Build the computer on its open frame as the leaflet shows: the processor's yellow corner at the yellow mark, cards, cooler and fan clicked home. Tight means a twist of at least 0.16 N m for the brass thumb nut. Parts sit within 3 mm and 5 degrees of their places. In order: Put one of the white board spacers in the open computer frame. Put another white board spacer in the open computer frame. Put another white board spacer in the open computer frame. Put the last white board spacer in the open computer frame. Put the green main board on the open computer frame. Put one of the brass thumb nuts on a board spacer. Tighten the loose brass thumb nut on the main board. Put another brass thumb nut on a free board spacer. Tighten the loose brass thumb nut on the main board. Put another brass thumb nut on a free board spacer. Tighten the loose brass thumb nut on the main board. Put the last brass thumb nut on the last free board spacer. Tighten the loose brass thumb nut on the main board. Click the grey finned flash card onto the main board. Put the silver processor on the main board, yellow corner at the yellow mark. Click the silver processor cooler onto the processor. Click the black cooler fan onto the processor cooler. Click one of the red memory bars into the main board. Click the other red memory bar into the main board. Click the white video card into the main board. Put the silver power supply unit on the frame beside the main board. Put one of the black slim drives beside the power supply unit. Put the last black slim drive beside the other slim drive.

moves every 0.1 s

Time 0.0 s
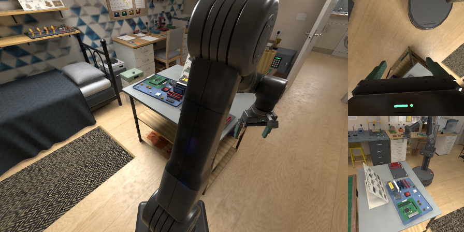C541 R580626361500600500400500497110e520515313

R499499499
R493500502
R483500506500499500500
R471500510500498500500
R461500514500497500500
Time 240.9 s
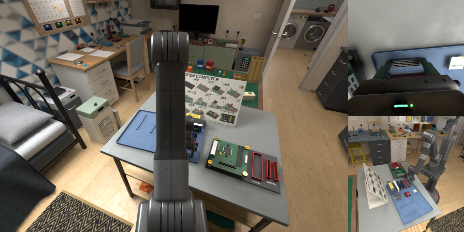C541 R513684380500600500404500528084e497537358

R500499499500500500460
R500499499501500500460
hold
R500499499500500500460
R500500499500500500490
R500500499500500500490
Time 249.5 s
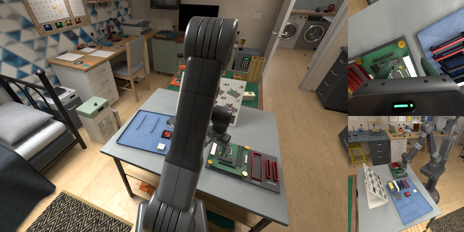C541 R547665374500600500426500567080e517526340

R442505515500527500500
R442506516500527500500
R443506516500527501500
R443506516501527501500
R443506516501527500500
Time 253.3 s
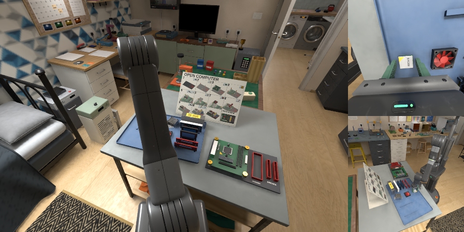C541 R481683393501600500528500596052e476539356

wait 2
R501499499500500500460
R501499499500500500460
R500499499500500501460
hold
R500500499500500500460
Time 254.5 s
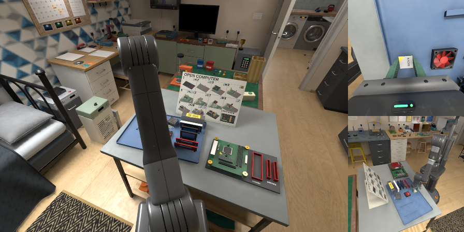C541 R481683393500600500528500596039e476539356

hold
hold
hold
R500489499
R502478499
R510469498
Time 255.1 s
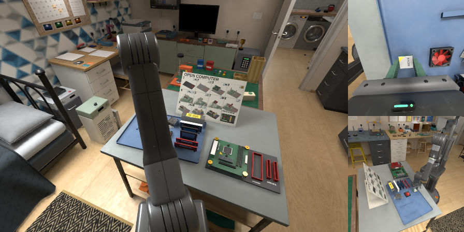C541 R482678393500600500528500596039e477536353

R520467497500501500500
R537474496
R552485494500502500500
R559493493
R561496493500502499500
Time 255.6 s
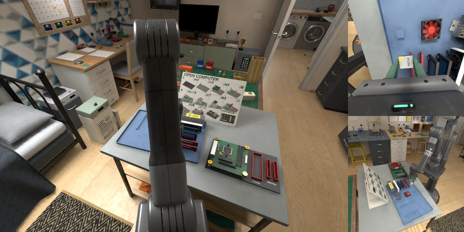C541 R503667390499600500530500595039e492528346

R561498492500502499500
R561498492500502499500
R562498493500502499500
R562498493500502499500
R561498493500502499500
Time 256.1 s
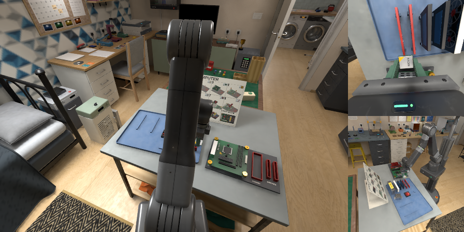C541 R536666387500600500534500594039e511528345

R561497493500502499500
R560497493500502499500
R558499493500502499500
R549505494500502499500
R538512495
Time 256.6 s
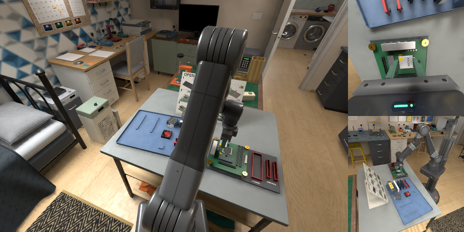C541 R567666383500600500538500593039e529532345

R522517497
R509518499
R501511500500501500500
R499503499
hold
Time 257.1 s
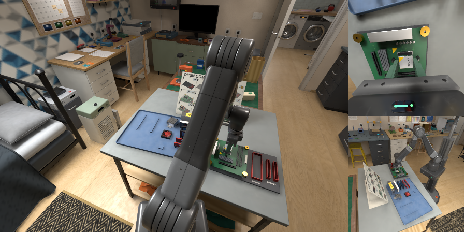C541 R573673383500600500539500592039e534538348

hold
hold
hold
hold
R498499499
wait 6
R499506499
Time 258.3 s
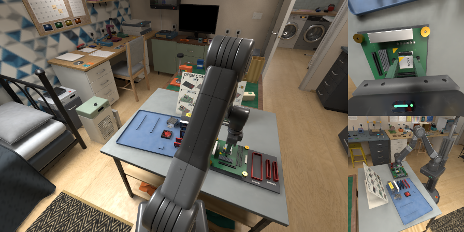C541 R573673383500600500539500592039e534537348

R499513498
R499512499
R499507499
hold
hold
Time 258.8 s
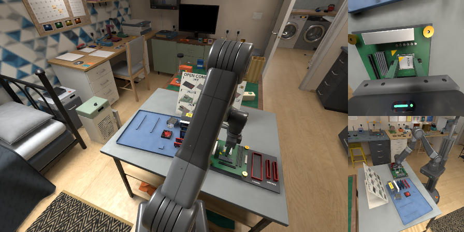C541 R573678383500600500539500592039e536540351

R499500499500500500510
R499500499500500500504
hold
hold
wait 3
R499488499
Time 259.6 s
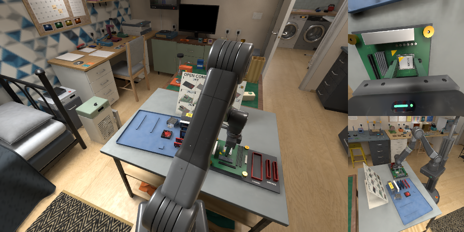C541 R573678383500600500539500592043e536540351

R498476500500499500500
R493464504500497500500
R485460510500493500500
R470469523500485500500
R457483534500477500500
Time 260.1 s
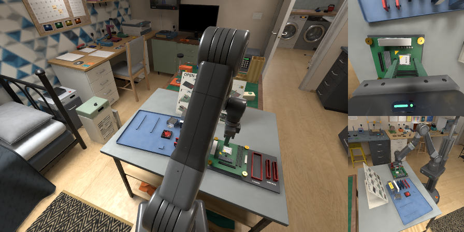C541 R566662388500600500527500596043e526531345

R450493539500474500500
R448497539500473500500
R448499540500473500500
R449500540500473500500
R449500540501473500500
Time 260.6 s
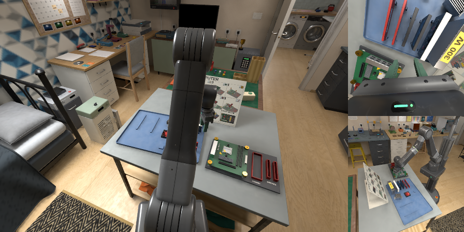C541 R539660410501600499477501597043e511534353

R448499539501473501500
R448499540501473501500
R449500540500473500500
R449500540500473500500
R451502538500475501500
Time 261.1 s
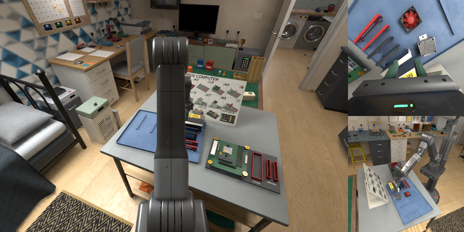C541 R511660432501600500431501573043e496542363

R460512530500479501500
R471523522501485500500
R485527512501492500500
R495523503
R500512499
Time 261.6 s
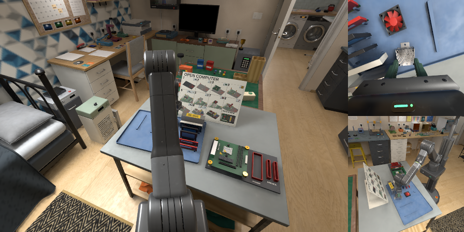C541 R497671443501600500416501554043e488553371

R500503499
hold
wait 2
R501500499
R502500499
hold
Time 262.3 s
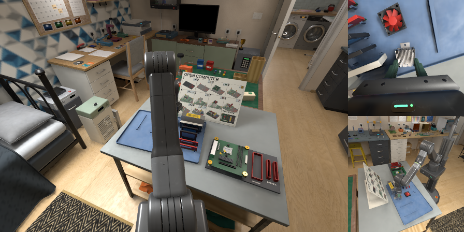C541 R498672443501600500416500555043e489554372

hold
hold
R500499499500499500527
hold
hold
hold
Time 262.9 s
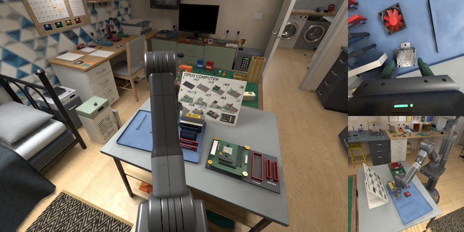C541 R498672443501600500416501554070e489554372

hold
hold
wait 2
R500510499500501501500
R500521499
R501522500
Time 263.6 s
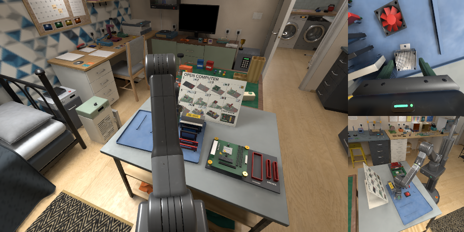C541 R498678443500600500416500555070e489557374

R500517499
R500508499
R500502499
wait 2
R500499499500500500460
R500499499500500500460
R500499499500500500460
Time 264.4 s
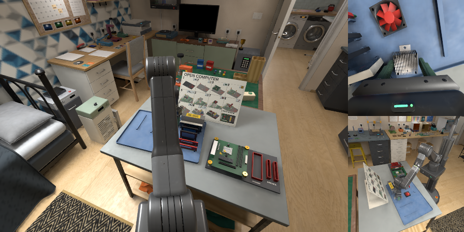C541 R498681443500600500416500555070e489559376

hold
R500500499501500500460
R500500499501500500490
R500500499500500500490
R500500499500500500490
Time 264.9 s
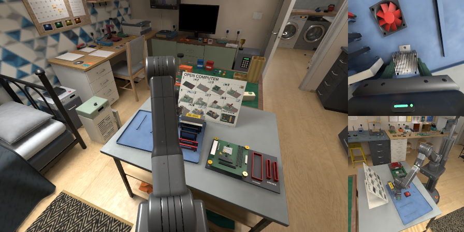C541 R498681443500600500416500555057e488559375

hold
hold
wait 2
R500489499
R500477499
R500464500
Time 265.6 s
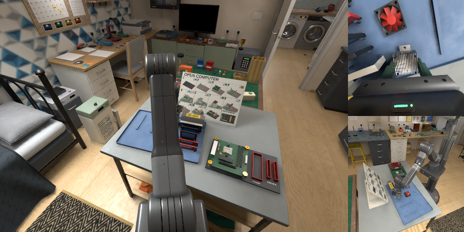C541 R498675442500600500416500555057e489556373

R501455499
R507448495
R515447488500499500500
R529462476500498500500
R541481466499497500500
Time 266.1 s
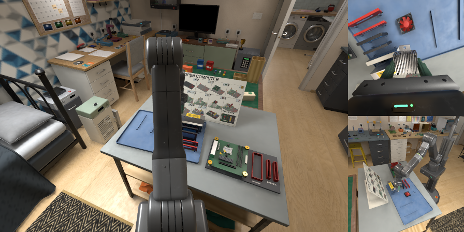C541 R505653437500600501415499553057e493541361

R548497462499497500500
R549505461500497500500
R549509461500496500500
R548508461500496499500
R548508461500497499500
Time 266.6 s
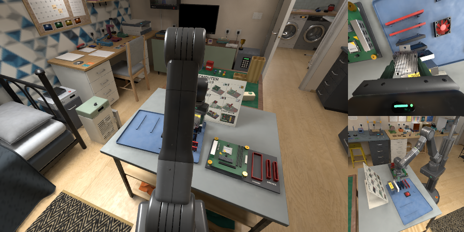C541 R531655417499600500412499547057e507533353

R548508460500497500500
R548509461500497500500
R548508461500497499500
R547508461499497499500
R546508462499497499500
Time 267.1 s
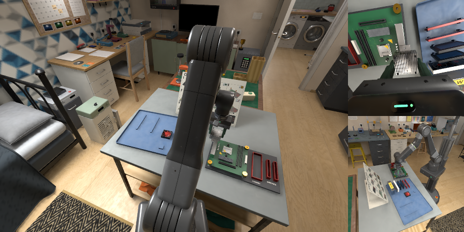C541 R560661394499600500409499542057e521531346

R541508466500497499500
R534508471500497500500
R523510481
R512513490
R504509496
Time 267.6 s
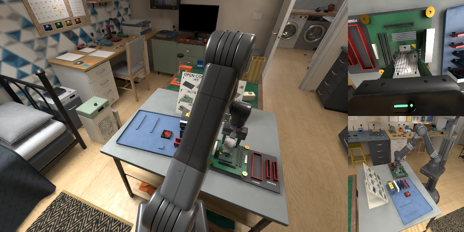C541 R573667383499600500408499539057e532534344

hold
hold
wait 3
R498498499
R497498499
hold
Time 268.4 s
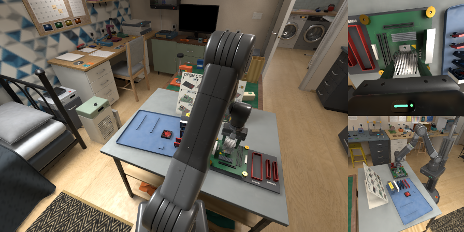C541 R573667383499600500408499539057e533534345

hold
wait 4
R499504499
R499509499500499499500
R499508499
R499505499
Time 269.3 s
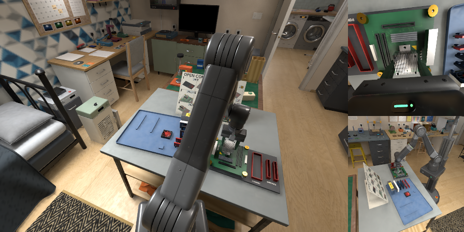C541 R573670383500600500407500538057e533536347

R499504499
R499504499
R499502499
hold
hold
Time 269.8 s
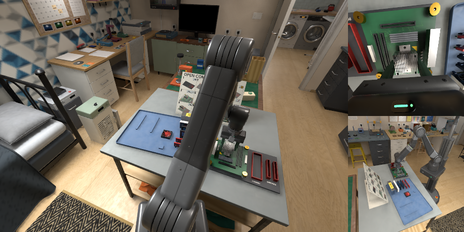C541 R573672383500600500407500538057e534537348

R499501499
R499504499
R499505499
R499506499
R499509499
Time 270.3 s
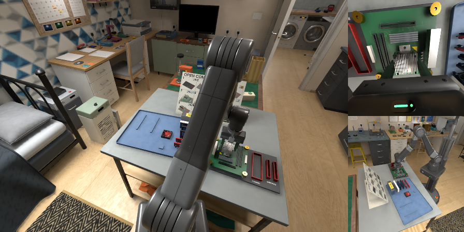C541 R573673383500600500407500538057e535538349

R499511499
R499511499
hold
hold
R499508499
R499505499
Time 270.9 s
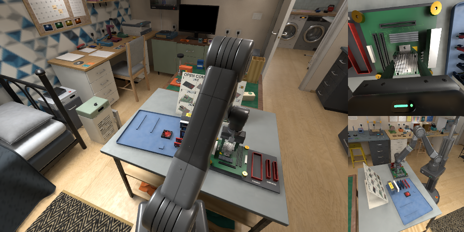C541 R573673383500600500407500538057e535538349

R499501499
R499497499
hold
hold
R499498499
R499499499
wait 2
R499500499500500500513
hold
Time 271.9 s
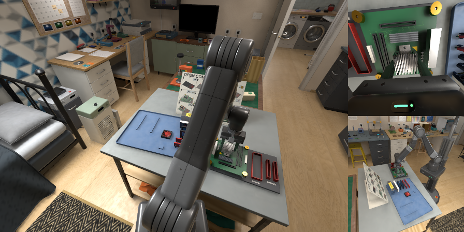C541 R573673383500600500407500538057e534538348

hold
hold
hold
hold
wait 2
R499488499
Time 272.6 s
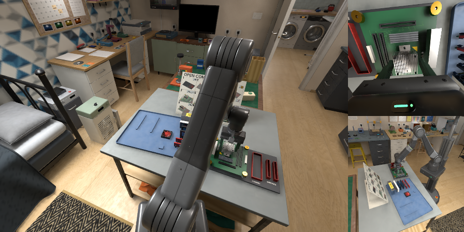C541 R573673383500600500407500538070e534538348

R498476500
R492466502
R485464505
R470469511500499500500
R456477516500498500500
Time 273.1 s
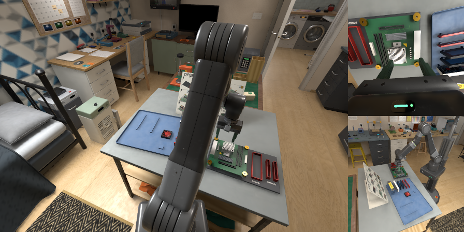C541 R563657387500600500407500537070e525529341

R448488520500498500500
R445497521500498500500
R444501521500498501500
R444501521500498501500
R444501521500497500500
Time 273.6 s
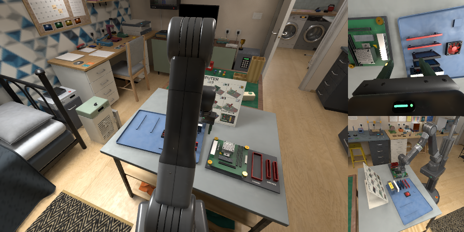C541 R534655399501600500406501533070e509527343

R444502521
R445502521501498501500
R445502522501498501500
R445502522500498501500
R445506521500497501500
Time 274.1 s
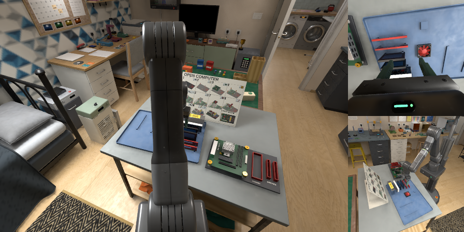C541 R504657411501600500404501530070e494529348

R451517519
R459528515500499500500
R474536510500499500500
R487537505
R496530501
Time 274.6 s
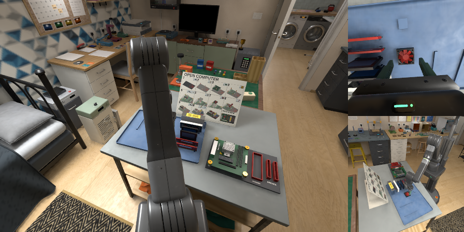C541 R488674417501600499404501527070e483541359

R499522499
R501511499
R501503499
hold
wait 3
R501500500
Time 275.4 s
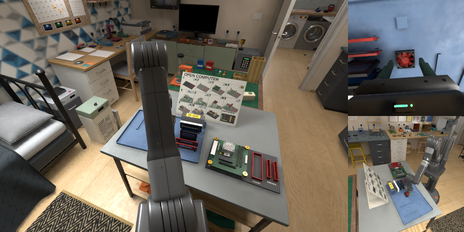C541 R488678417501600500404501527070e482544363

R502500500
hold
hold
R500499499
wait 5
R501507499
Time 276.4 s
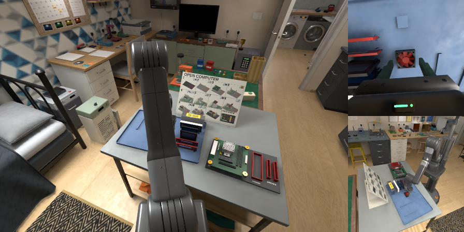C541 R488678417501600500404501527070e482544363

R501514499501501501500
R501514500
R501510499500500500500
hold
R500501499
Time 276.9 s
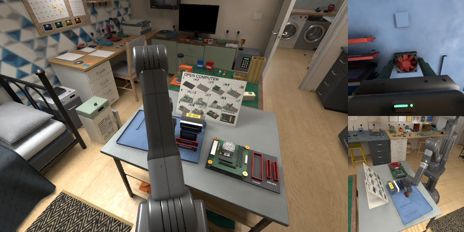C541 R489684417500600500404500528070e482548366

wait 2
R500499499500500500460
R500499499500500500460
R500499499500500500460
hold
R500500500500500500460
R501500500500500500490
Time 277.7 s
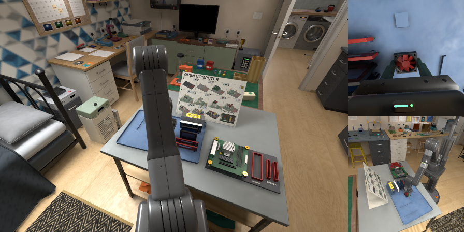C541 R488684417500600500404500528057e482548366

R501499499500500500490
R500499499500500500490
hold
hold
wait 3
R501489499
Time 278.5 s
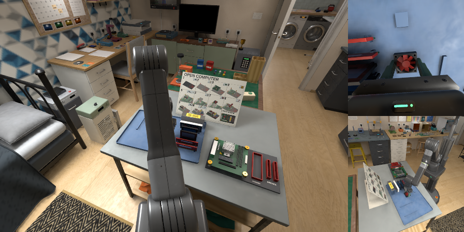C541 R489684417500600500404500528057e482548366

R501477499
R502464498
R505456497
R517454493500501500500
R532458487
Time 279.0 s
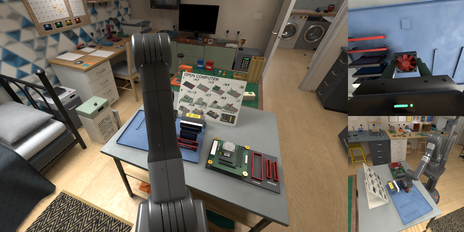C541 R492665416500600500404500528058e486536355

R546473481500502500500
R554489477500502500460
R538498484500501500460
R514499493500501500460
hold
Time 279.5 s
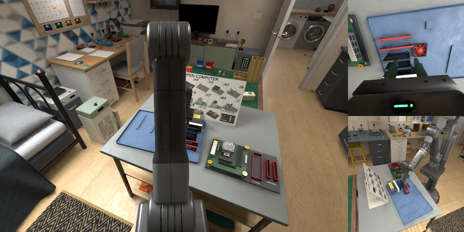C541 R511658408499600501405499531032e496529348

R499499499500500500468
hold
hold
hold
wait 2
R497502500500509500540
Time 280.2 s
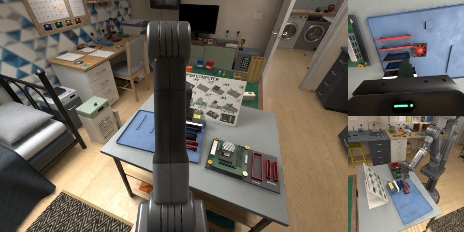C541 R511658408499600500405499531000e497529348

R494505501500519500540
R491509503500528500540
R489511504500537500540
R487513504500544500540
R485514504500549500540
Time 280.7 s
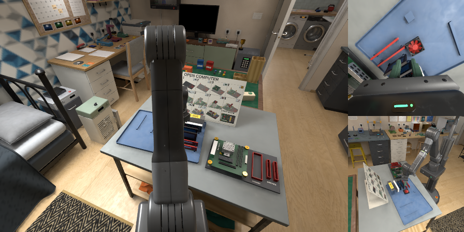C541 R506663410500600500438500578038e494533352

R483515505500551500532
R484515504500551500500
R486516504500546500500
R488518503500539500500
R492520502500527500500
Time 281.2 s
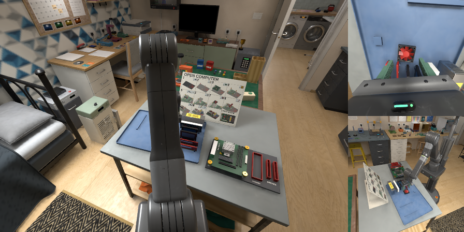C541 R498672412500600500521500598070e489539359

R496520501500515500500
R499512500501507500500
hold
R500499499
hold
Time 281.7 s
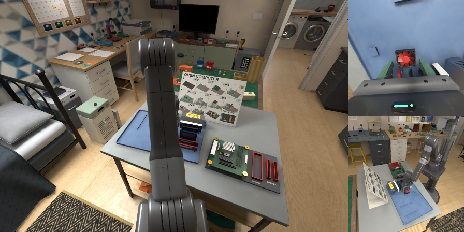C541 R497678413500600500535500594070e487542362

hold
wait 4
R500507499
R500514499
R500514499
R500509499
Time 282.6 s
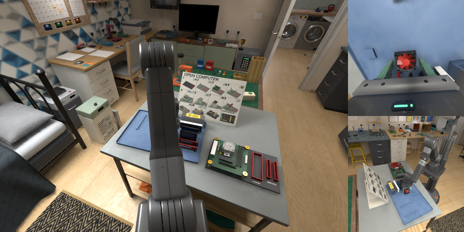C541 R497683413500600500535500594070e487545365

R500505499
hold
hold
hold
R500499499500500501460
R500499499500500501460
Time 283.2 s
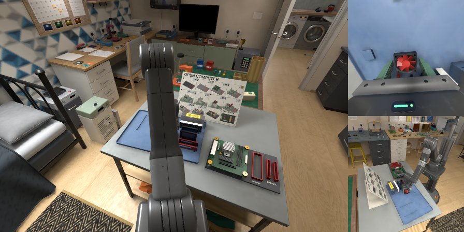C541 R497684413500600500535500594070e487546366

R500499499500500500460
hold
R500500499500500500460
R501500499500500500490
R501500499500500500490
R500500499500500500490
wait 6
